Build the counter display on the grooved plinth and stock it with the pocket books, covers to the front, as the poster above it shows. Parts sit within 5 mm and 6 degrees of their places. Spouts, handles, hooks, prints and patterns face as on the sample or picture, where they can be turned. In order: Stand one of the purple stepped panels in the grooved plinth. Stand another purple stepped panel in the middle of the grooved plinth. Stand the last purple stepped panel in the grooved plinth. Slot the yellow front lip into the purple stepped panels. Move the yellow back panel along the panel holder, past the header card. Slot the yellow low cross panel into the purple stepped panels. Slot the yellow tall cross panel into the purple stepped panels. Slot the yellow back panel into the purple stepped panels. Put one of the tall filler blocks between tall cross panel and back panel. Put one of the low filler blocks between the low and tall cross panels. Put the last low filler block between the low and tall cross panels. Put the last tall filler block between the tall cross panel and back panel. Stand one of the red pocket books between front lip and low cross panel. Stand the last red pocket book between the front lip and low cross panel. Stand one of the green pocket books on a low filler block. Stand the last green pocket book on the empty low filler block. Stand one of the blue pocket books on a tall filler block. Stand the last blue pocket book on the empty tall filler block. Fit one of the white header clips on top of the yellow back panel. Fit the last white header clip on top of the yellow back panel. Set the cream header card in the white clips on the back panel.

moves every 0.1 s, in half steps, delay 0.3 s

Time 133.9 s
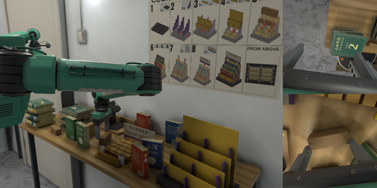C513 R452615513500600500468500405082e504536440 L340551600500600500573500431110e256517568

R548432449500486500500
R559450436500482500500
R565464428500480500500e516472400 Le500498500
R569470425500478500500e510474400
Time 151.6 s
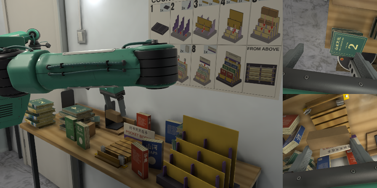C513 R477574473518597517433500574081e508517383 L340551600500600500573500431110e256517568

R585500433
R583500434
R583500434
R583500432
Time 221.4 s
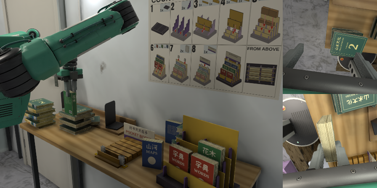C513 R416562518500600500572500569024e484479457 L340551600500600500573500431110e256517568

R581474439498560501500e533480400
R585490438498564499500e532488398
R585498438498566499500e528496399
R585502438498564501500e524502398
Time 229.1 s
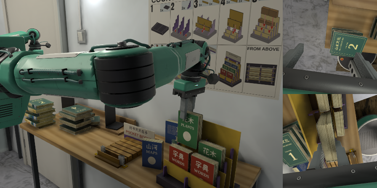C513 R537564431496600505426500433024e492517348 L340551600500600500573500431110e256517568

R491518496
R495524497
R498522499
R498516499
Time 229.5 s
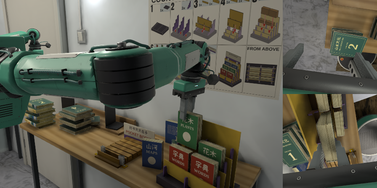C513 R537565431496600505426500433024e492517348 L340551600500600500573500431110e256517568

R498510499499500498500
hold
hold
R500500500
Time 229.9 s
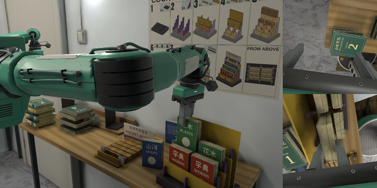C513 R537569431496600505426500433024e492518347 L340551600500600500573500431110e256517568

hold
R499502498
R500512500
R502522501
R502528501
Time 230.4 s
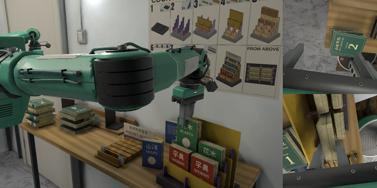C513 R537570431497600505426501433024e492518347 L340551600500600500573500431110e256517568

R500532500
R498536499
R497538497
R498538499
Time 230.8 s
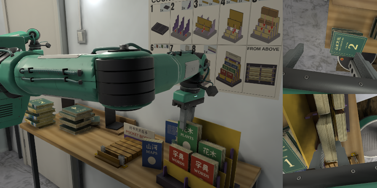C513 R537574431496600505426501433024e492518348 L340551600500600500573500431110e256517568

R496536499
R496526499
R498514499
R499508498
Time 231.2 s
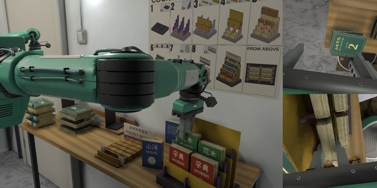C513 R537583431497600505426501433024e493520348 L340551600500600500573500431110e256517568

hold
hold
R499512498
R499516498
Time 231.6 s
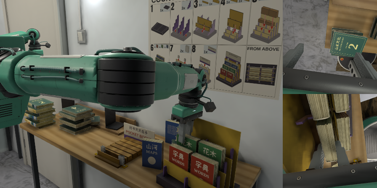C513 R537585431497600505426501433024e493520348 L340551600500600500573500431110e256517568

hold
hold
R499510498
R498504499500500500510
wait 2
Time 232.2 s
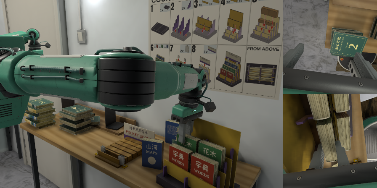C513 R537585432497600505426501433024e493520349 L340551600500600500573500431110e256517568

hold
hold
R499500498
hold
hold
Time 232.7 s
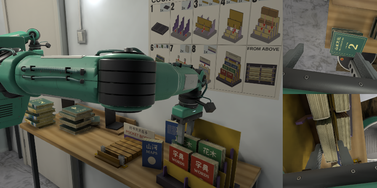C513 R537586432497600505426500433034e493520348 L340551600500600500573500431110e256517568

hold
R498482501
R498460501
R500448500
R500444500
R499444498
R499442498
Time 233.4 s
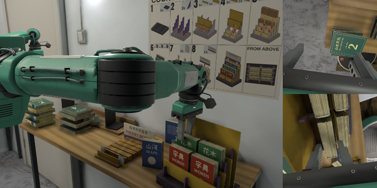C513 R537580432497600505426501433034e492519348 L340551600500600500573500431110e256517568

R500428500
R498414501500498500540
R497402503500494500540
R493402506500486500540e509470518
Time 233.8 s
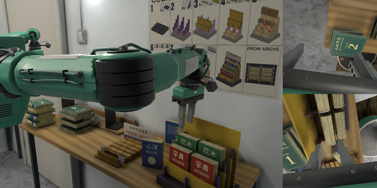C513 R537568432497600505426501433034e492518348 L340551600500600500573500431110e256517568

R483422513499464498540e510470520
R470452521499442498536e510476520
R465494524499432498500e509488516
R466530526499428498500e504494507
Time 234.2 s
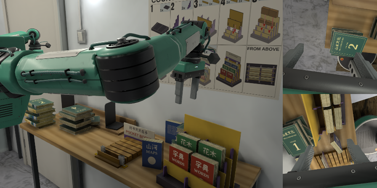C513 R536547432497600505430501429074e494514350 L340551600500600500573500431110e256517568

R466554526499428498500
R464562527501428498500
R464566527501428498500
R465566524501428498500
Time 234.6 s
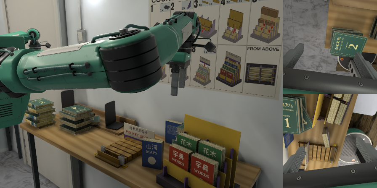C513 R530544438497600501472500404110e495511353 L340551600500600500573500431110e256517568

R464566527502428499500
R464566527502428499500
R466566526503428497500e509500516
R466566526503428497500
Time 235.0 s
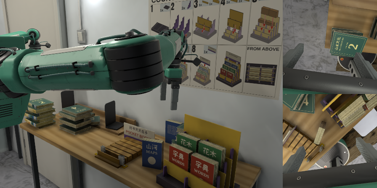C513 R522558444498600499527500404110e496513355 L340551600500600500573500431110e256517568

R466566526504430499500
R467568524504434499500
R476566517502454499500
R486562508500474500500
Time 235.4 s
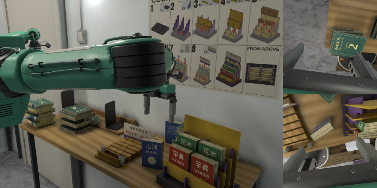C513 R515573450500600499574500433110e499513359 L340551600500600500573500431110e256517568

R494538502
R498512499502498499500
R499500498
hold
